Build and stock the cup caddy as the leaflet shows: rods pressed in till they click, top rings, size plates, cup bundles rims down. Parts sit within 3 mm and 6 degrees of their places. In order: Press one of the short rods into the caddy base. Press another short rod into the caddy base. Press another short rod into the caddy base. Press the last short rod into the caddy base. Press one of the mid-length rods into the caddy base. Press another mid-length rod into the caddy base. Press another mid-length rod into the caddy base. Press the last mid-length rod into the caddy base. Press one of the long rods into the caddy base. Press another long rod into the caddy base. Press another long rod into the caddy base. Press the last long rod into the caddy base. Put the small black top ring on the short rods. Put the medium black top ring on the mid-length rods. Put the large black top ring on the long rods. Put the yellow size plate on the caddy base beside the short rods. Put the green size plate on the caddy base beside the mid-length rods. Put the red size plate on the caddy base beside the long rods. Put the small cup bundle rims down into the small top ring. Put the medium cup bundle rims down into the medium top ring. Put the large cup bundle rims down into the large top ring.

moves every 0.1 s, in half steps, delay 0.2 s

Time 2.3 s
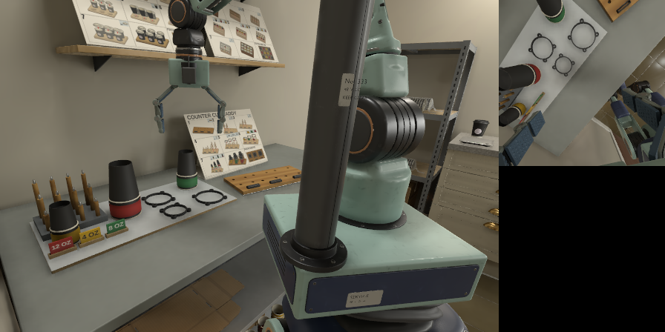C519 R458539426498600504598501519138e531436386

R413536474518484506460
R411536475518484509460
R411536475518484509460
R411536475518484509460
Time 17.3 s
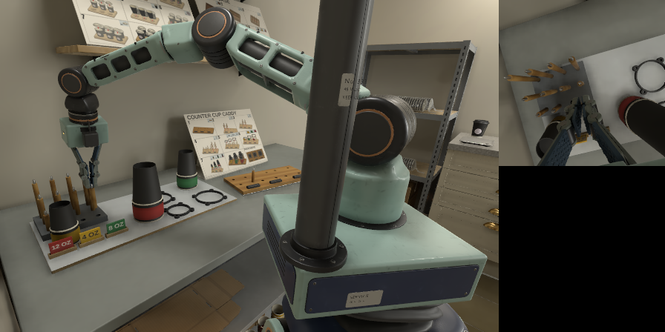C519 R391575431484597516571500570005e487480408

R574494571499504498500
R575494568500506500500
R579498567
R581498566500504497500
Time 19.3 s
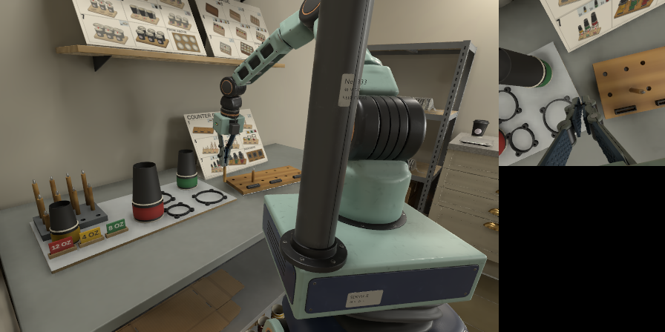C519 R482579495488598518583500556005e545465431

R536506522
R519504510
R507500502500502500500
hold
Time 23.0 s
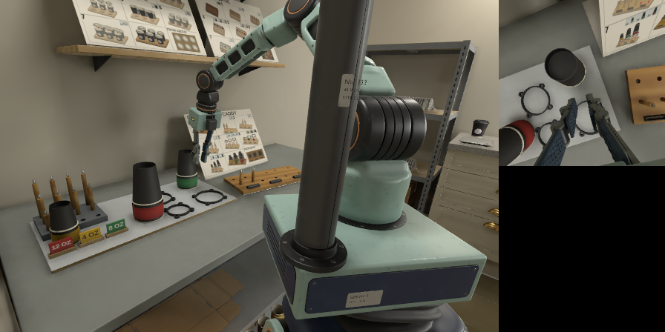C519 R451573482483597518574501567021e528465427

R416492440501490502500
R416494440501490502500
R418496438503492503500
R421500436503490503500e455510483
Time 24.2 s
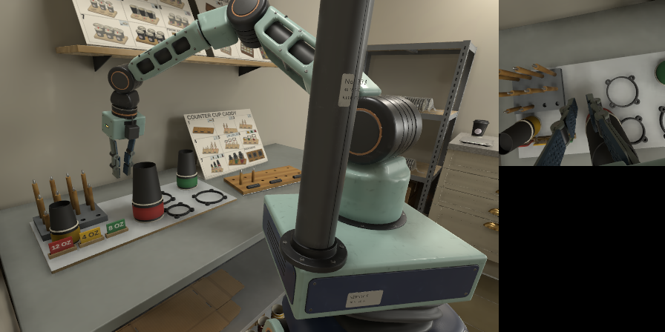C519 R400573438476596517558500581021e495474412

R437520425501492502500
R439522426500490503500
R444522432501490504500
R458514449503494503500
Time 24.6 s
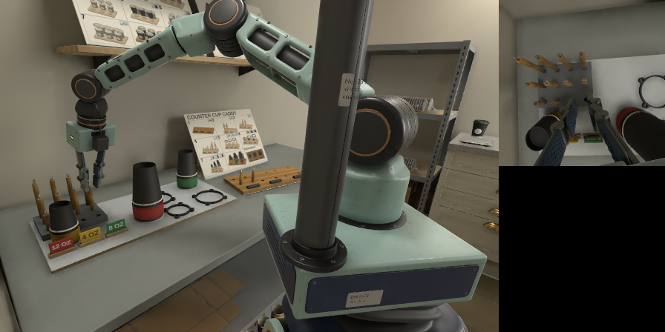C519 R385577421474595516553500585021e484480404

R472510466501496502500
R486504483
R496502495
hold
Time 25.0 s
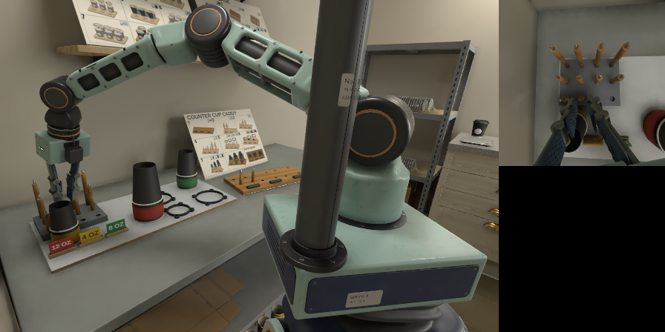C519 R377581411473595516549500587021e479484399

hold
R495512504
R489524509
R486528509
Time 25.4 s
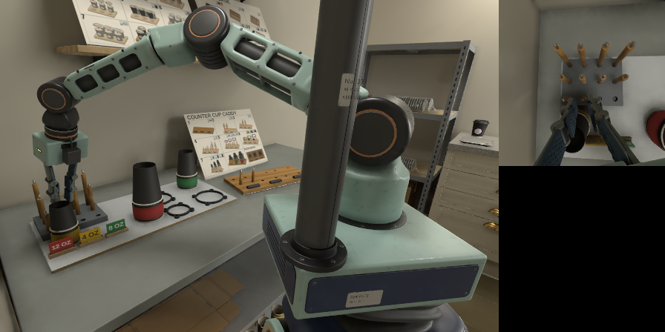C519 R377581411472595516549500587021e479485399

R489524506
hold
hold
hold
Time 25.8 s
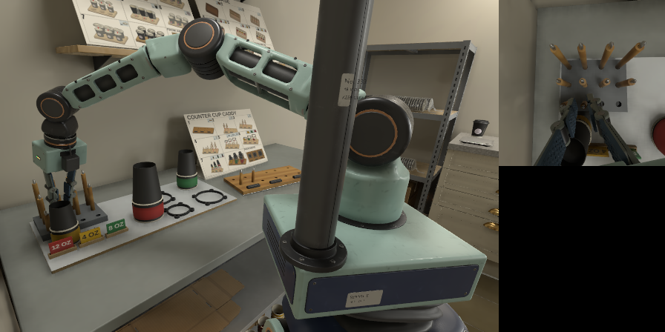C519 R375586413472595515549500587021e476490399

R501500502500500500479
hold
hold
hold
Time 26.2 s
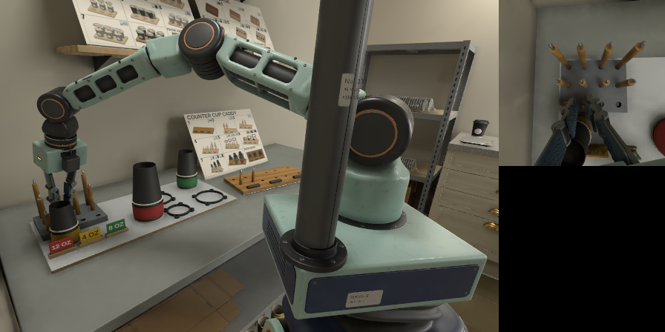C519 R375586413472595516549500587010e477490399

hold
hold
R500498500
R499480498
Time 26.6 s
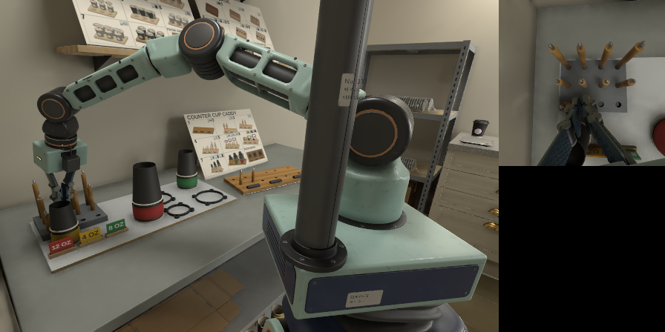C519 R375586413472595516549500587005e477490399

R500462500
R508452509
R519456523500502500500
R539464543500506500500e536466530
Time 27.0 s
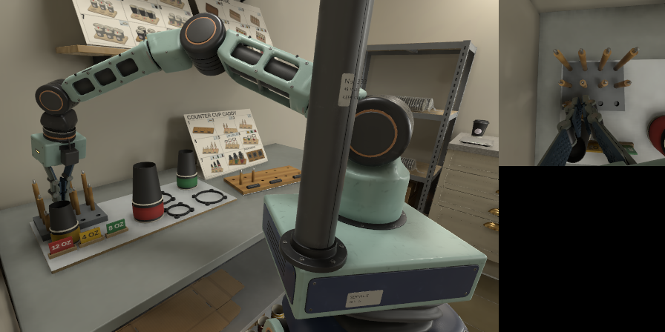C519 R375579413472595516549500587005e478486399

R557476559499508498500
R567484572499508498500
R573488575499508498500
R573492575499510498500
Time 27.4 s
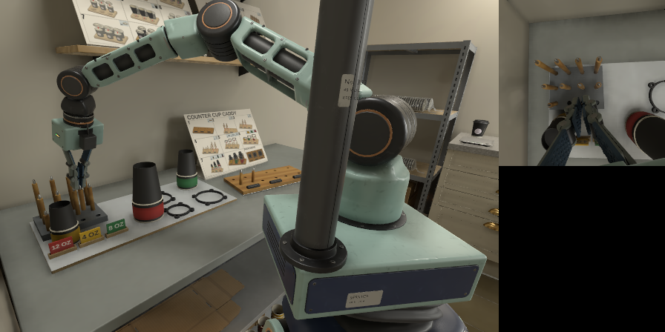C519 R386573426473595517553500585005e488477407

R573494575500510500500
R574496574500508500500
R576496572499508498500
R576498572499510498500
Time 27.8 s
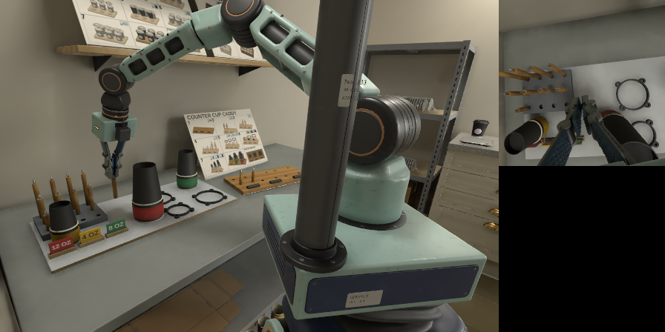C519 R402572442474595519559500581005e499470414

R576498572502510499500e553484529
R577498571502508499500e554486528
R579498570499508498500
R579500567499510498500
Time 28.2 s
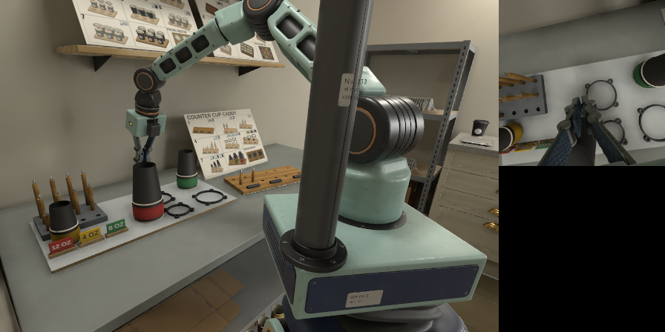C519 R419571458475595521564500577005e511466420

R578502565500510500500
R579502564500508500500
R581504566499508498500
R581506563499508498500
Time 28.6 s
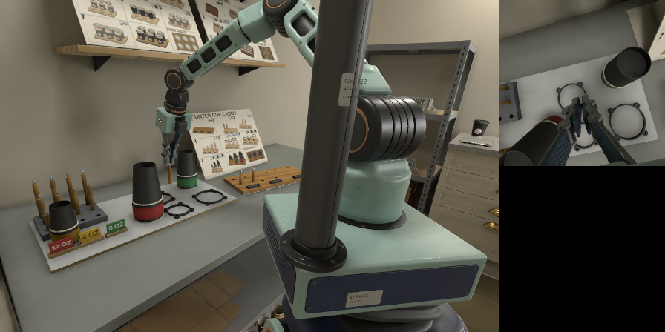C519 R436572473477595522569500572005e522464424

R582508564502510499500
R582508564502510499500e549504519
R582510564500510500500
R582512564500508500500
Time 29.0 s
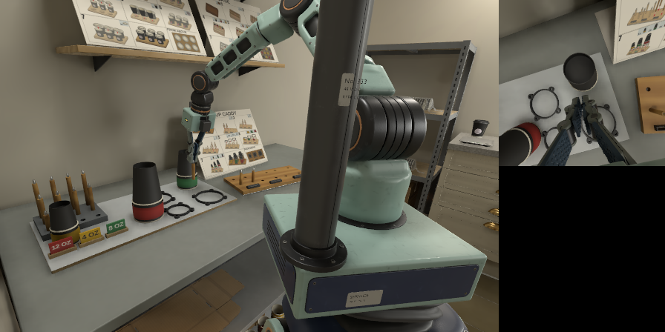C519 R454573487479595523574499568005e532464428

R582512564500508500500
R582512564500510500500
R579514564500510500500
R579514564502508499500
